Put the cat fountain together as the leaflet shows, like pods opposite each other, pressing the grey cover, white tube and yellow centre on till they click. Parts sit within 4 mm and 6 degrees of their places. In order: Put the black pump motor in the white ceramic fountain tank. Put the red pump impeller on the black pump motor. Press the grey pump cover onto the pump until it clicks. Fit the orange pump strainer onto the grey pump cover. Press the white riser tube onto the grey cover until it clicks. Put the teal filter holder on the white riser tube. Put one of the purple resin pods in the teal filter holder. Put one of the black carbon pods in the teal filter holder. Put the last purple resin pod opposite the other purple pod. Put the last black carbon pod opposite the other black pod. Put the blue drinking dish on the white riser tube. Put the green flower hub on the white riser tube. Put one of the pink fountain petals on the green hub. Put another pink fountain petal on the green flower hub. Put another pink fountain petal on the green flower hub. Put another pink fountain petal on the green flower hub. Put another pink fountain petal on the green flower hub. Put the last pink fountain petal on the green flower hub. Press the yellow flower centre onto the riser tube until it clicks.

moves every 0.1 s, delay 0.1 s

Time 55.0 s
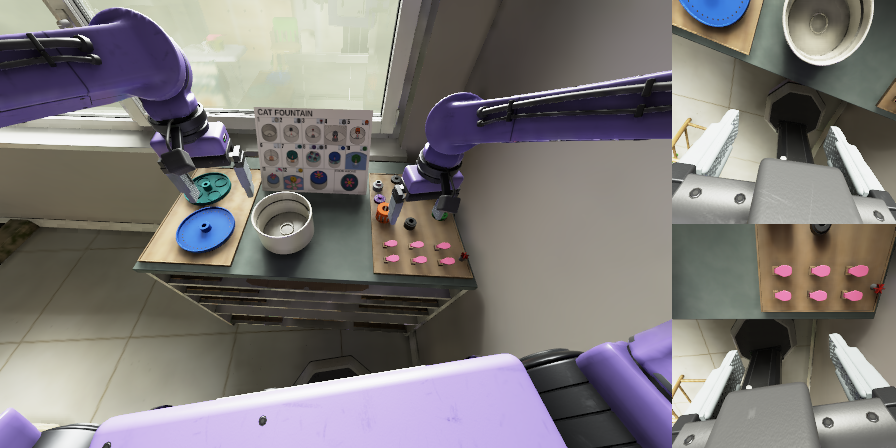C553 R542602328500600500599500513094e588512267 L443581326500600500599500513094e394523258 E492554

hold
R500503500 L500503500
R500510500e500509500 L500510500e500509500
R500519500e500518500 L500519500e500518500
R500527500e500526500 L500527500e500526500
R500530500e500529501 L500530500e499529500
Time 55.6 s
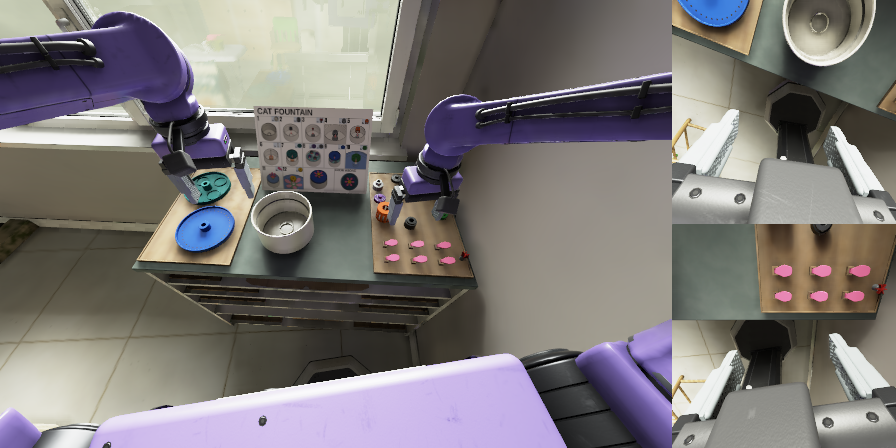C553 R541603329500600500599500513094e587513268 L443582326500600500599500513094e394523258 E492554

R500529500e500528500 L500528500e500529500
R500522500e500525498 L500522500e500525499
hold
hold
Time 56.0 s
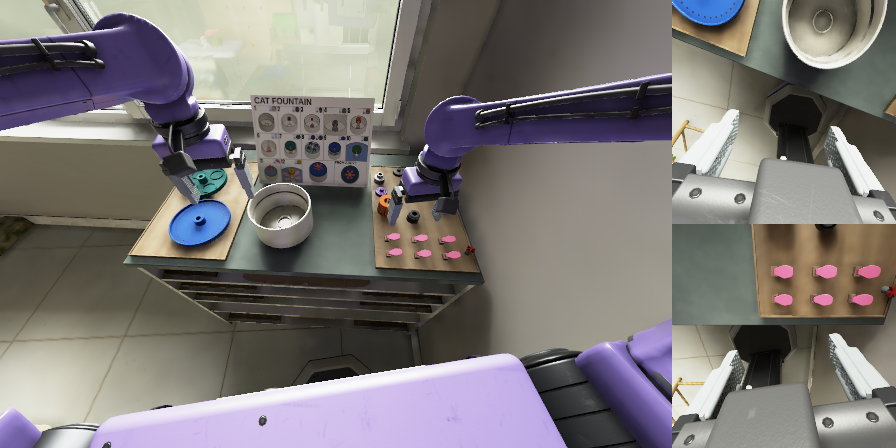C553 R541603328500600500599500513094e587513267 L443582326500600500599500513094e394523258 E492554

hold
hold
hold
L500500500 B498500503
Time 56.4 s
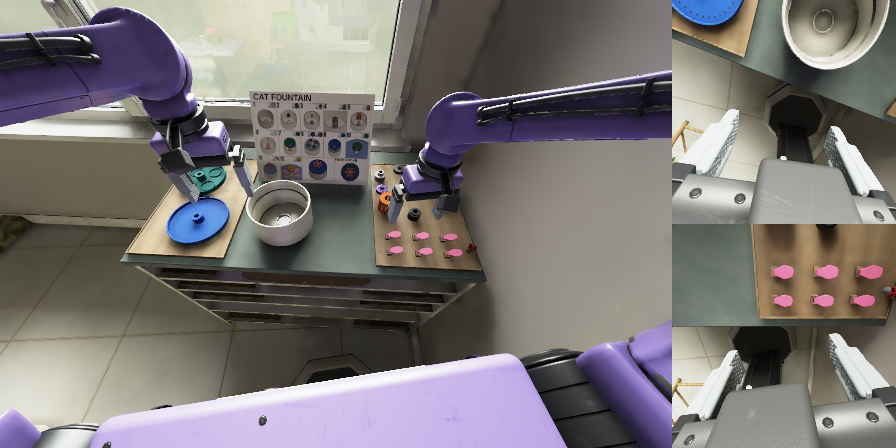C553 R541602329500600500599500513094e587512267 L443581326500600500599500513094e394523258 E492554

B490500513
B478499530
L499498496 B465499548
R498497495 L498498493 B456498560
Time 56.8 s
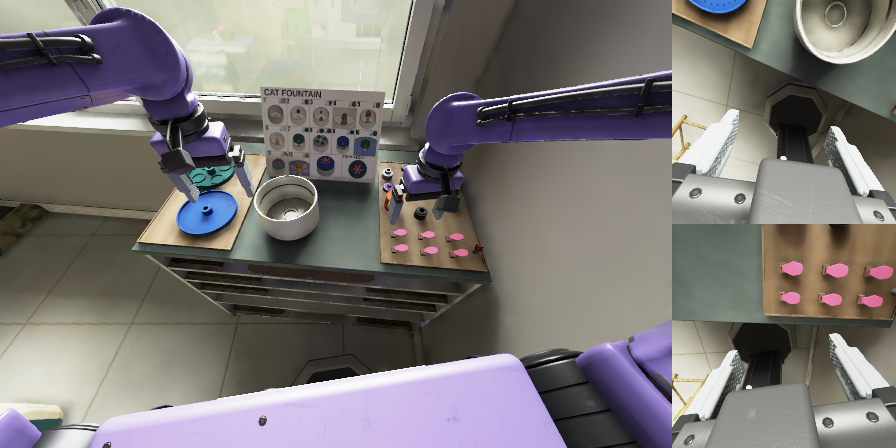C554 R541602328500600499599500513094e588512265 L443581326500600499599500513094e394522260 E492553

L498498494 B451497567
R499499498 B450497569
B453497562
B460498552
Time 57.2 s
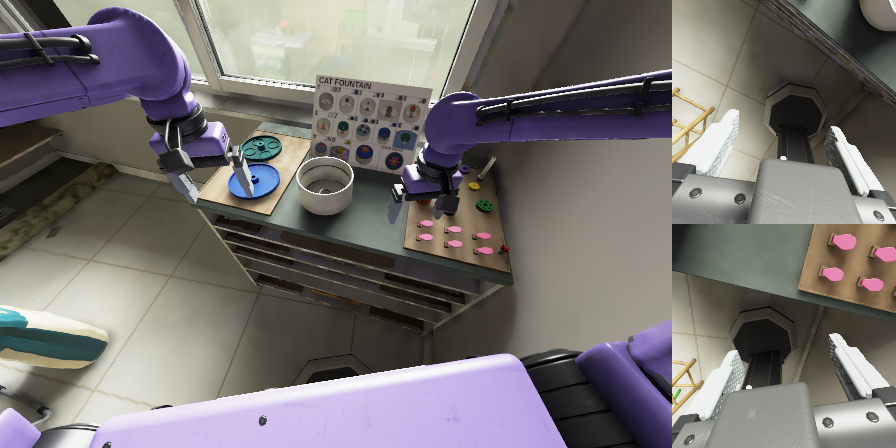C553 R541602329500600500599500513094e589512268 L443581326500600500599500513094e395523263 E492554

B470499539
R502501502 B483499521
B496500510
R502502504 L502502505 B506500512
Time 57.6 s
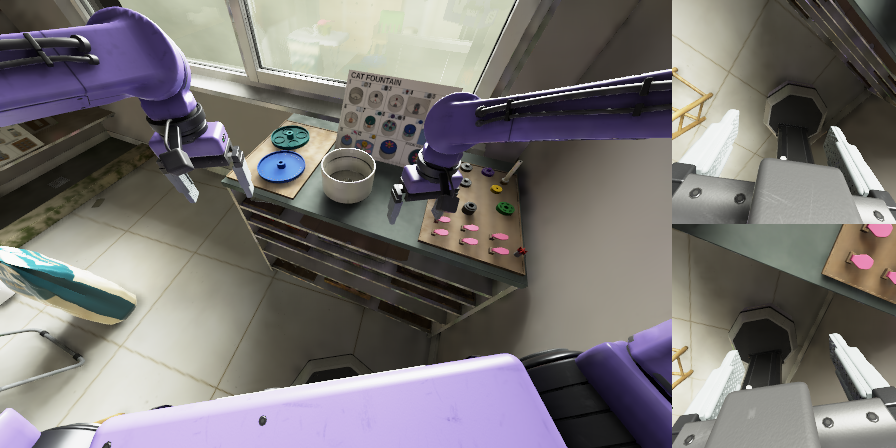C553 R541601329500600501599500513094e587512269 L443581326500600501599500513094e394523260 E492554

B514500526
R499501502 L499501502 B520500541
B526501554
B531502565
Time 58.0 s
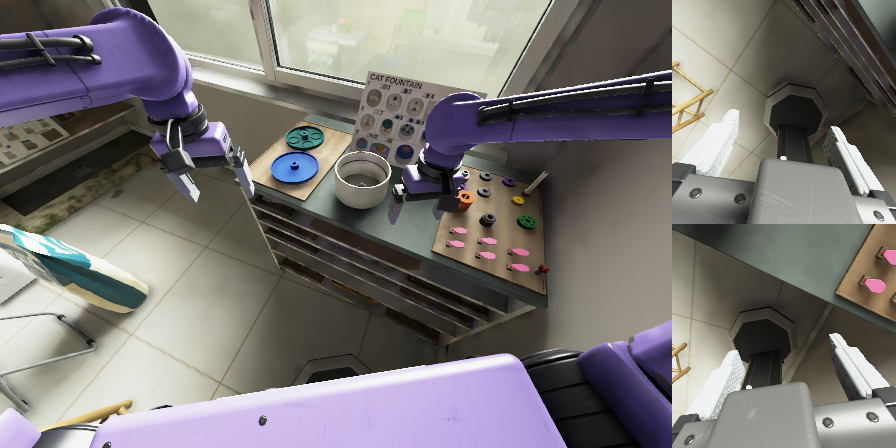C553 R541602329500600500599500513094e588512264 L443581326500600500599500513094e394523259 E492554

R497500501 B534502572
B536502574
R499500501 L499500500 B537502576
B537502576
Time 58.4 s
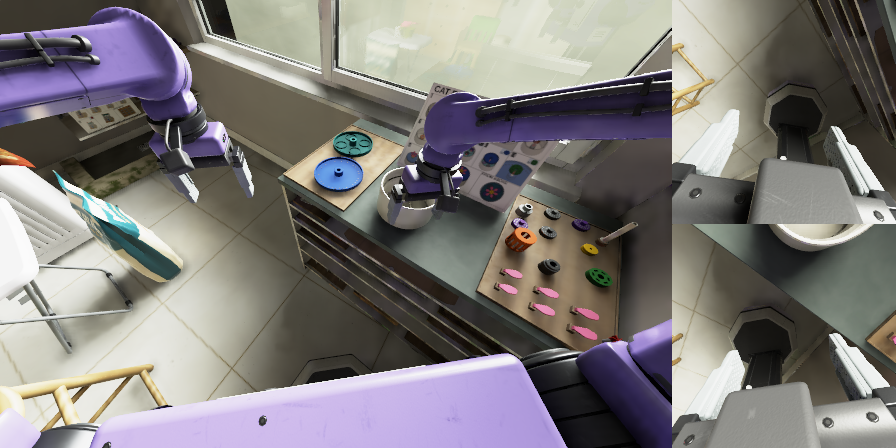C553 R541602328500600500599500513094e588512263 L442581326500600500599500513094e395523258 E492554

B535502573
L499500499 B532502566
B527502557
B522501545
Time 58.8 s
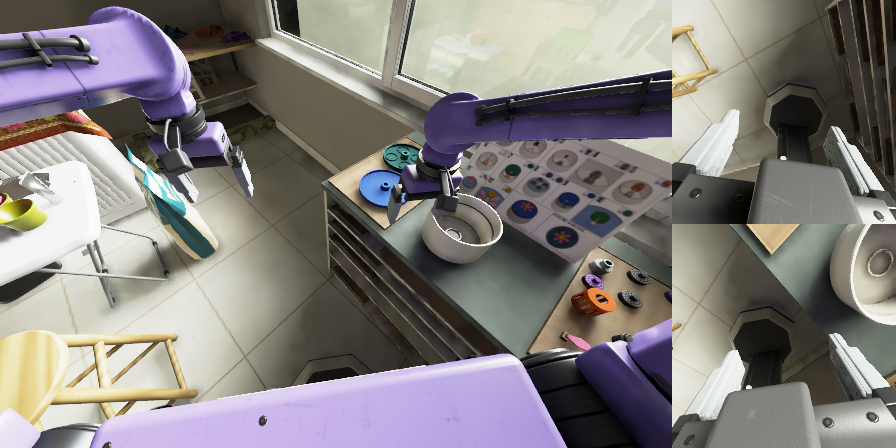C554 R541602329500600500599500513094e588512264 L442581326500600500599500513094e395523258 E492554

R502499497 L502499498 B515501531
B508500517
R503499497 L503499499 B504500502
B505500488
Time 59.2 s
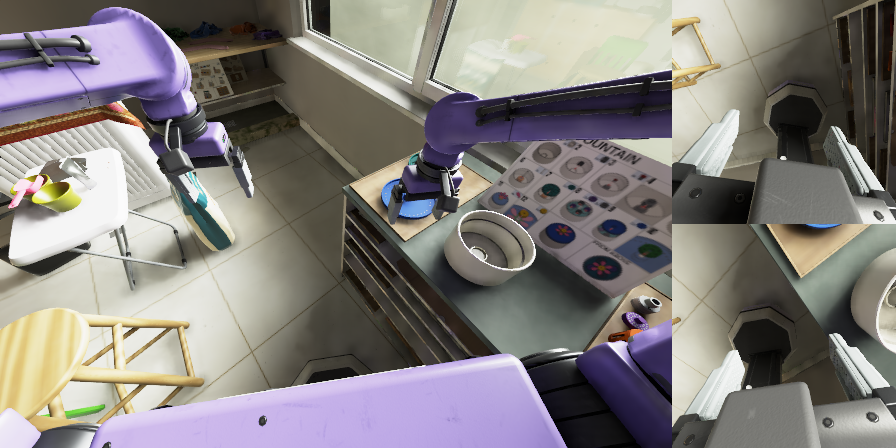C553 R541602328500600500599500513094e587512267 L443581326500600500599500513094e394523257 E492554

B509500475
B514500463
R501502503 B519500452
L501501503 B524499442
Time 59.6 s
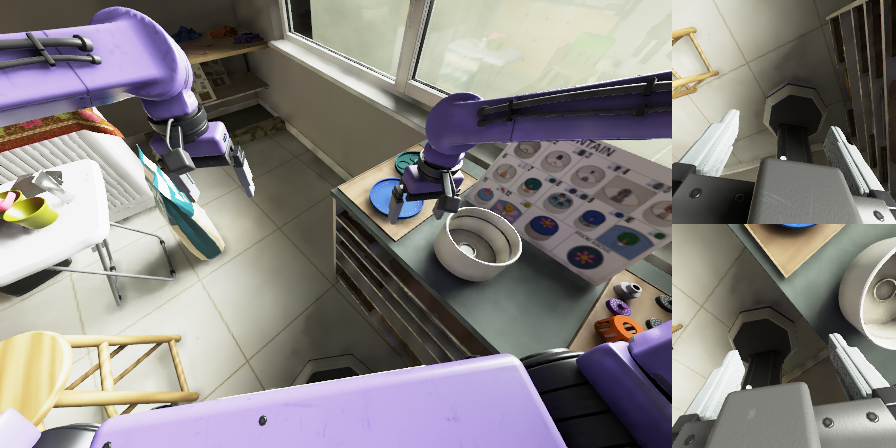C553 R542602329500600500599500513094e587512268 L443581326500600500599500513094e394523255 E492554

Re504502501 B527499433
R502500500 B529498427
B531498423
L502500500 B532498421
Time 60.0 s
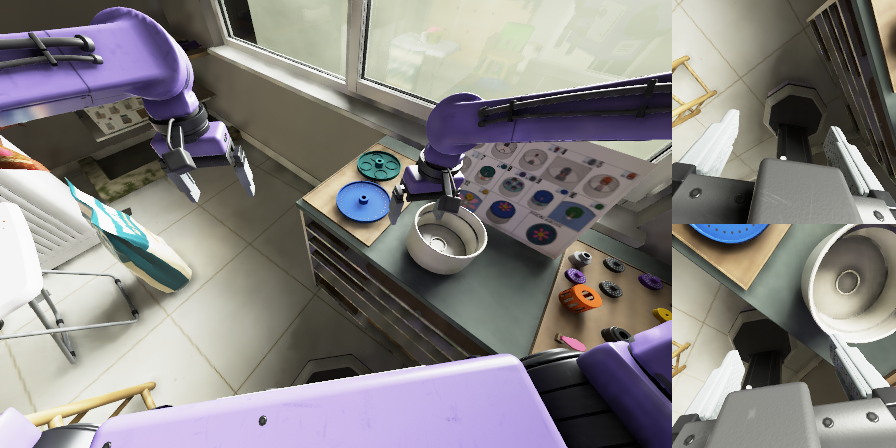C553 R542602328500600500599500513094e587513268 L443581326500600500599500513094e394522253 E492554

B532498422
B532498423
B530498426
B527498432
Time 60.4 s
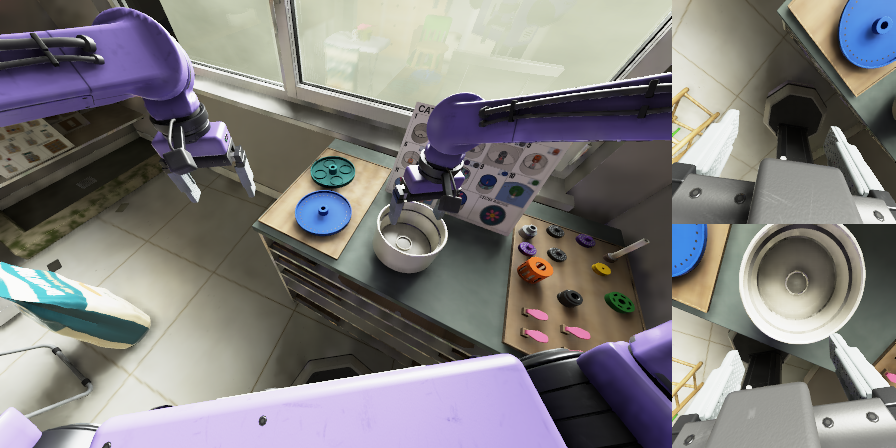C553 R542602328500600500599500513094e587513268 L443581326500600500599500513094e394522254 E492554

L500499499 B524499441
B520499452
B516499462
B511500473
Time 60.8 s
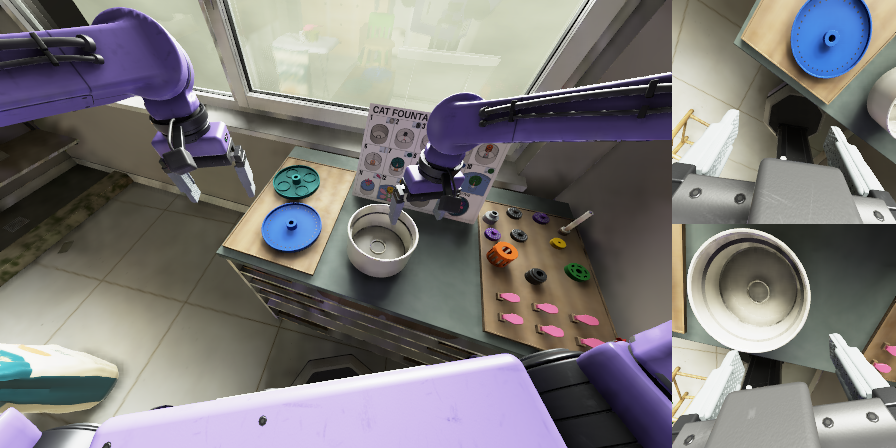C553 R542602328500600500599500513094e588513267 L443581326500600500599500513094e394522255 E492554

R499499499 L499499498 B506500487
R498499499 L498499498
L498499497
hold
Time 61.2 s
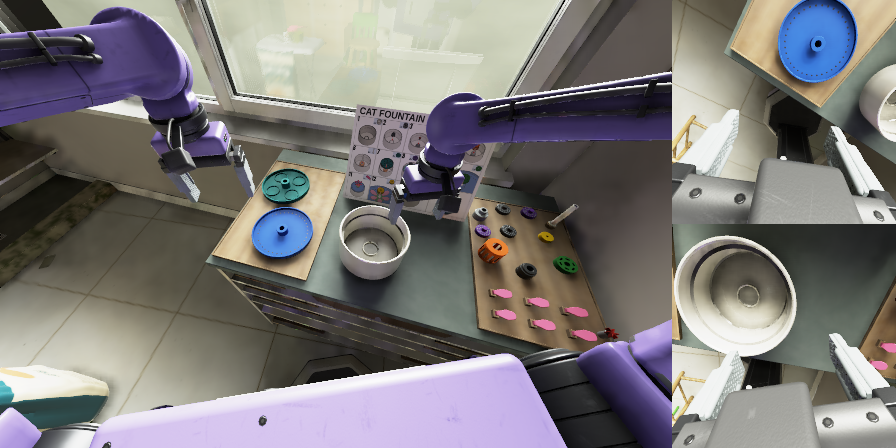C553 R542602328500600500599500513094e588513267 L443581326500600500599500513094e394522258 E492554

hold
hold
hold
hold
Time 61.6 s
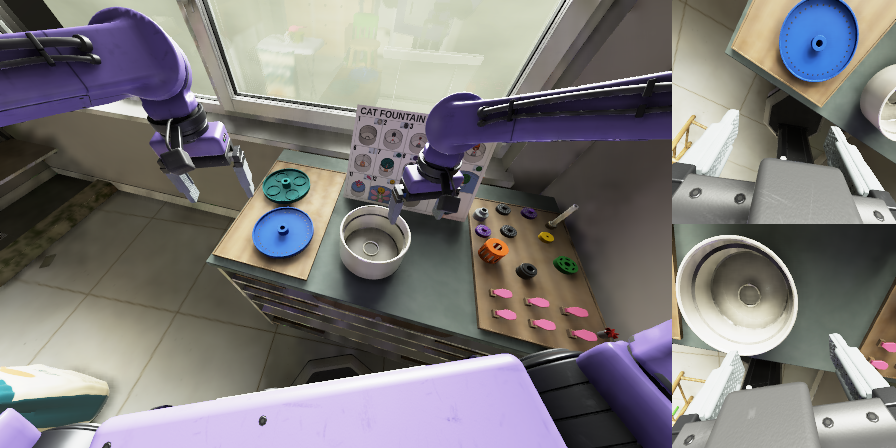C553 R541602328500600500599500513094e588513267 L443581326500600500599500513094e394522258 E492554

hold
E497500
E479497
E450493
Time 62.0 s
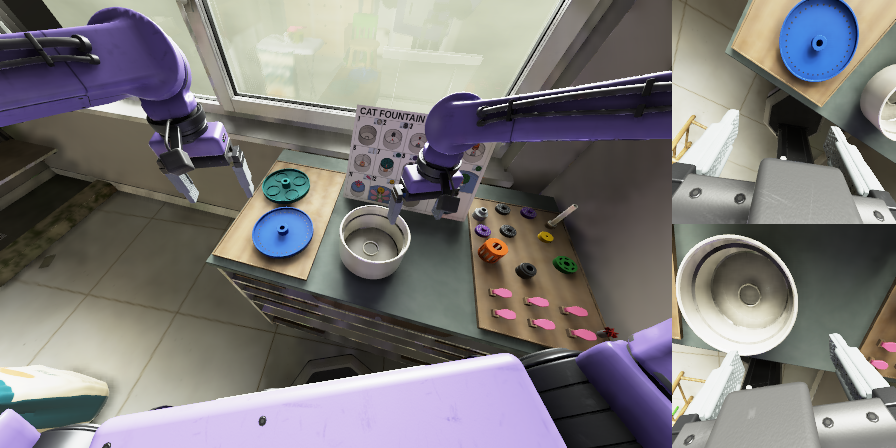C553 R541602329500600500599500514094e588513268 L442581326500600500599500514094e394522257 E492553

E422489
E410487
E421489
hold
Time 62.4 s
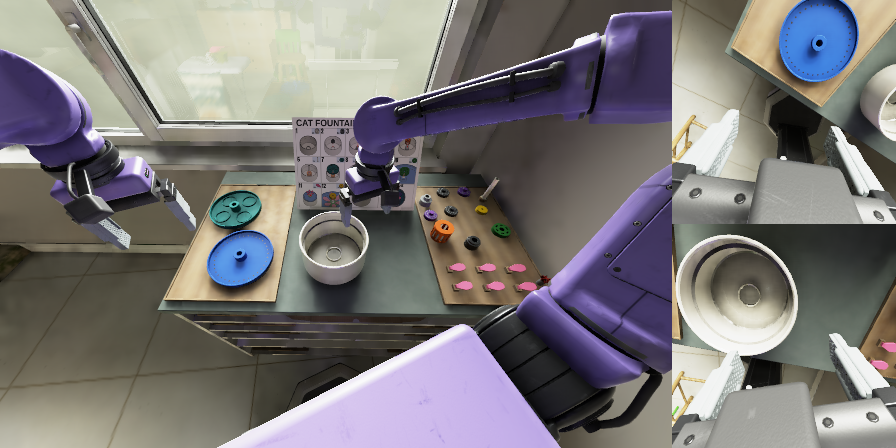C551 R510603337500600500590500543094e573514293 L416582305500600500590500543094e391523225 E475551

hold
hold
hold
hold
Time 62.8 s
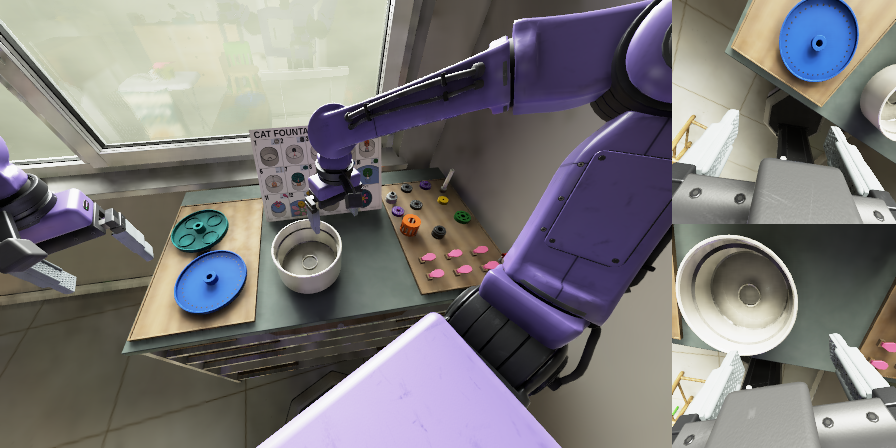C550 R497603337500600500584500554094e564514302 L408582294500600500584500554094e393524211 E468550

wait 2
R507503502e509505504
R516506505500500500495e523514511
R534512510e550537524
R549518515500499500496e574566533
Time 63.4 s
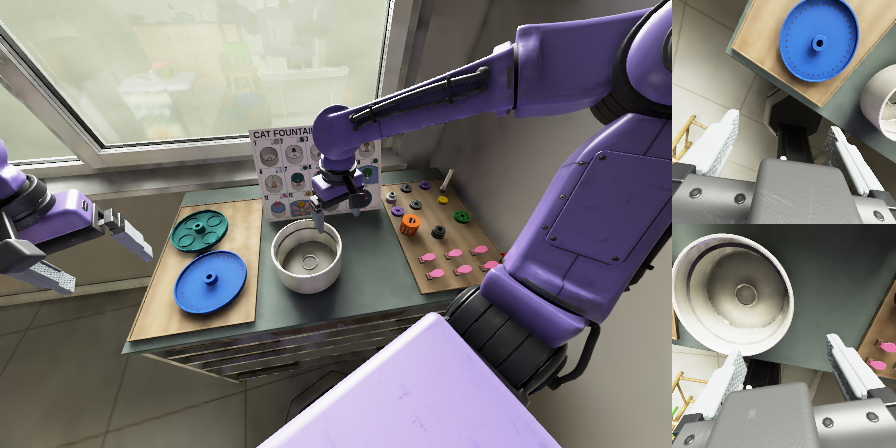C550 R499604338500600500584500554089e567515303 L408582294500600500584500554094e393524211 E468550

R558522518e586596534
R561524520e583621527
R561524520500500500496e568638514
R561524520e549646500
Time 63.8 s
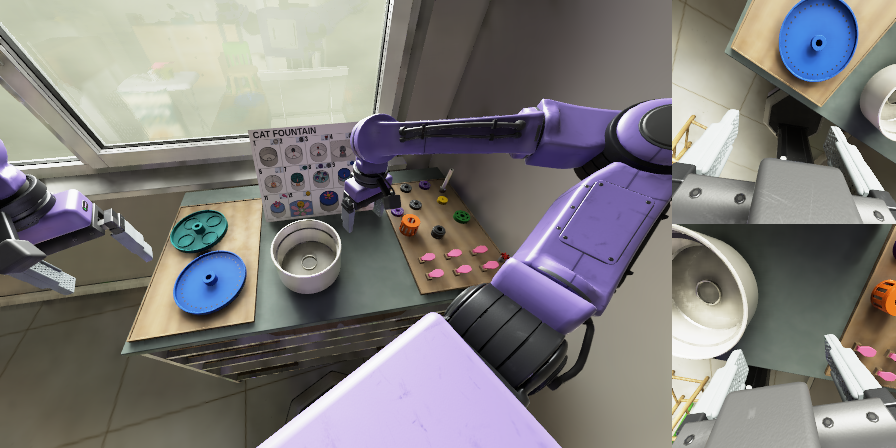C550 R517610343499600499584501555081e592541313 L408582294500600500584500554094e392524211 E468550

R562525521501500499496e531633483
R567527522e520604469
R573529523e517572458
R578529523e516547455
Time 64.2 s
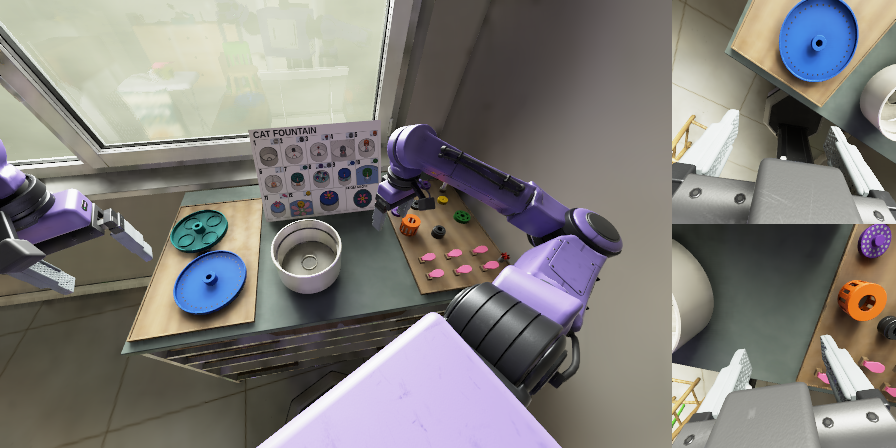C550 R536618350498600500583502555077e605584310 L408582294500600500584500554094e393524211 E468550

R580529523500501498495e514532456
R580530523500500498500e509528461
R577531523500500498496e506523467
R573531522
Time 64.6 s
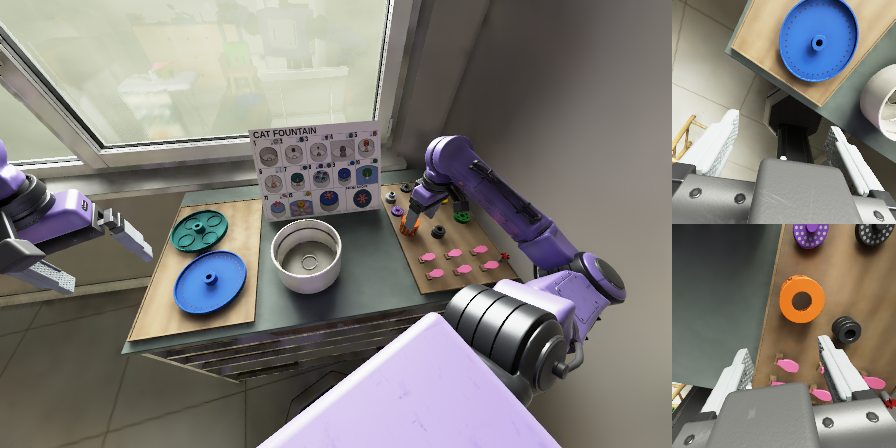C550 R561628358498600500584502555068e610599296 L408582294500600500584500554094e393524211 E468550

R566531519500499498496
R550526515
R534521510
R518513505
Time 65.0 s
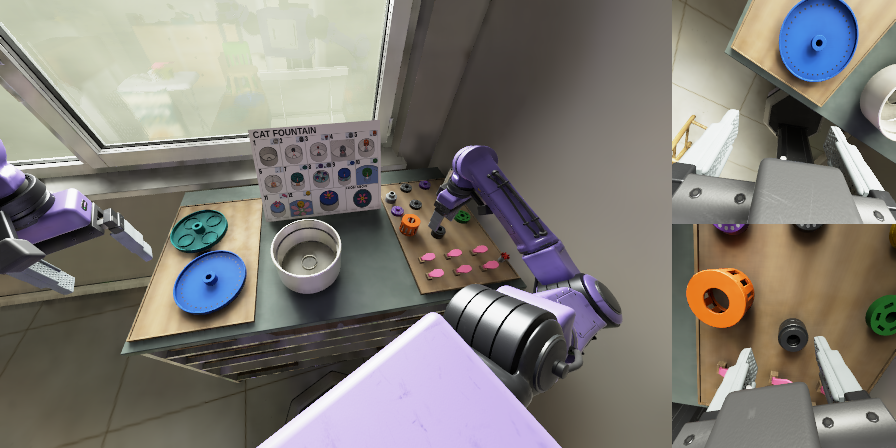C550 R580637363499600499583501555064e609606289 L408582294500600500584500554094e393524211 E468550

hold
hold
hold
hold
R497503500501500500500
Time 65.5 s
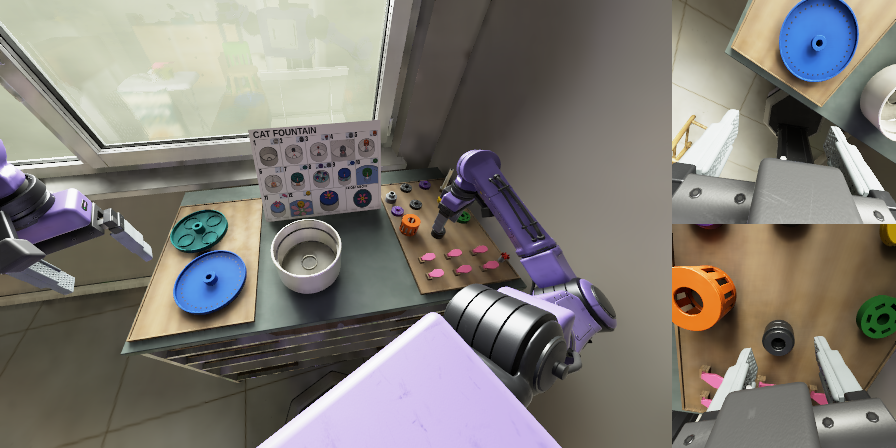C550 R584639364500600500583500555064e609608288 L408582294500600500584500554094e393524211 E468550

R495508499
R494515498
R496521499
R498522499
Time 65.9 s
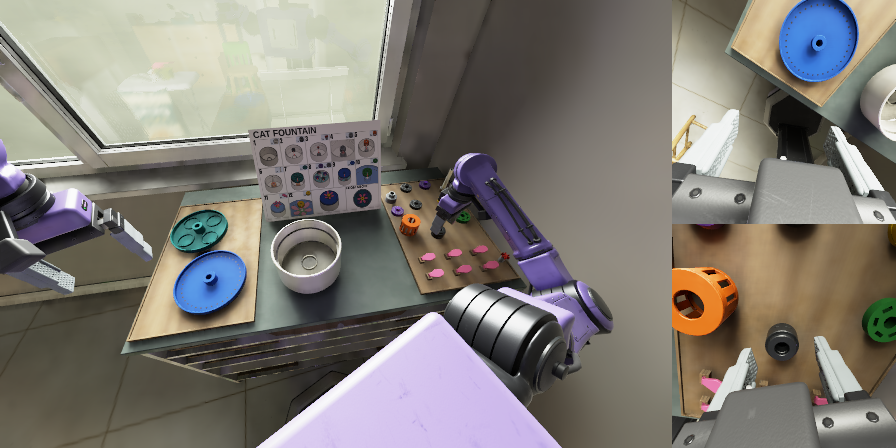C550 R582642364500600500583500555064e608610287 L408582294500600500584500554094e393524211 E468550

R499518500e498504496
R500512500e500500497
hold
hold
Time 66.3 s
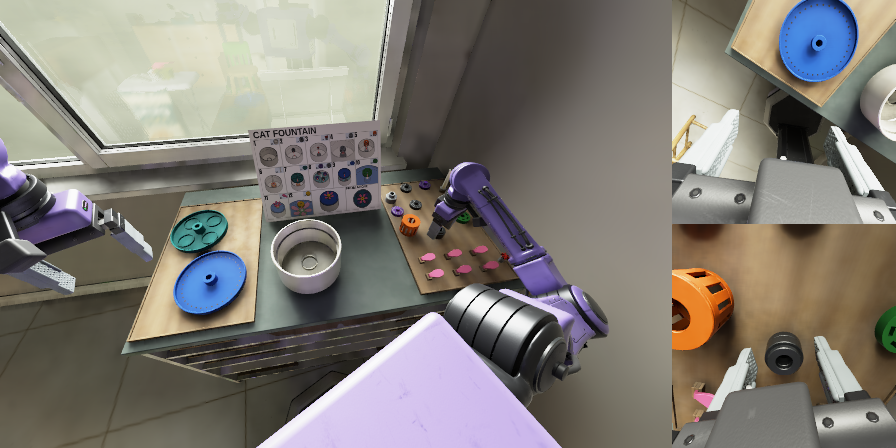C550 R582648364500600500583500555064e607612286 L408582294500600500584500554094e393524211 E468550

hold
hold
R500500500500500500460
R500500500500500500460
R500500499500500500460
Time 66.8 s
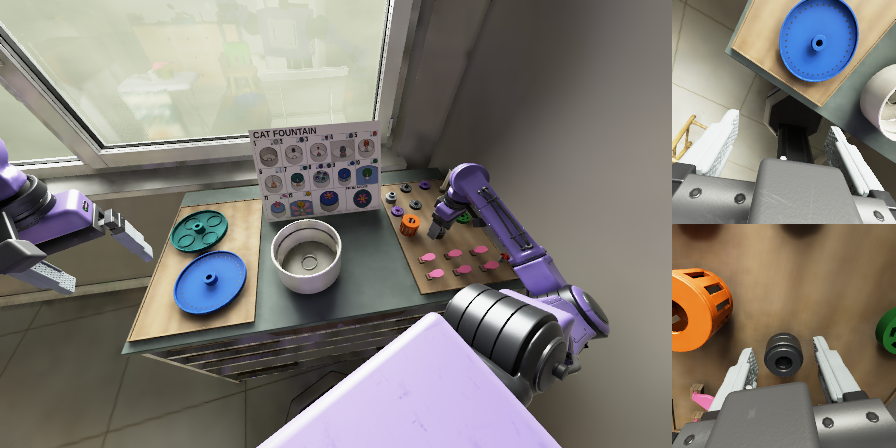C550 R582648364500600500583500555046e607612286 L408582294500600500584500554094e393524211 E468550

R500499500500500500461
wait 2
R499495500
R499486499
R495470498
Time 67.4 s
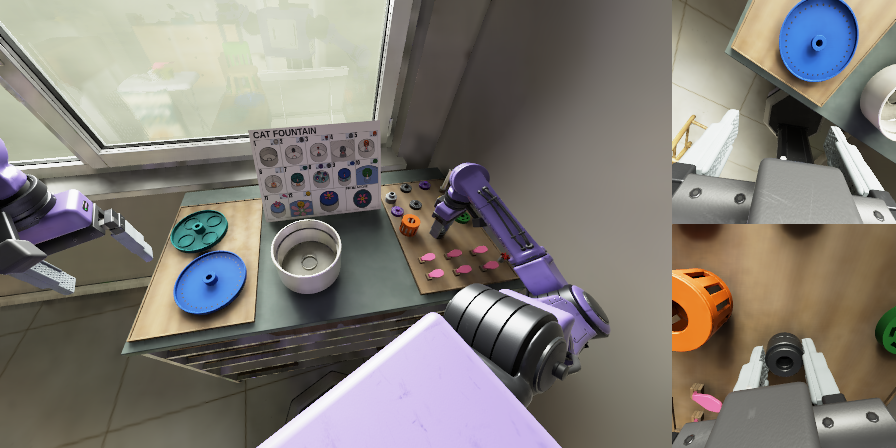C550 R582648364500600500583500555039e607612286 L408582294500600500584500554094e393524211 E468550

R488450496e512470511
R473439493e512461517
R455437488e509458523
R438446484
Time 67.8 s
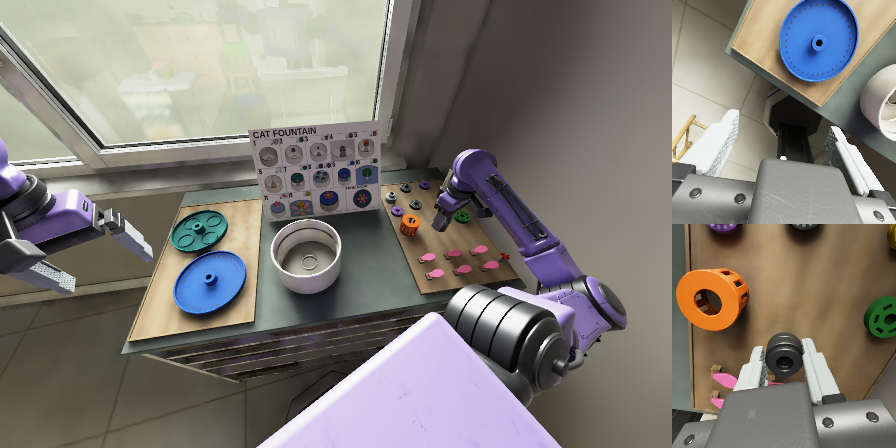C550 R579635363500600501583500555039e610604288 L408582294500600500584500554094e393524211 E468550

R425459480
R417472478
R413483476
R412491475
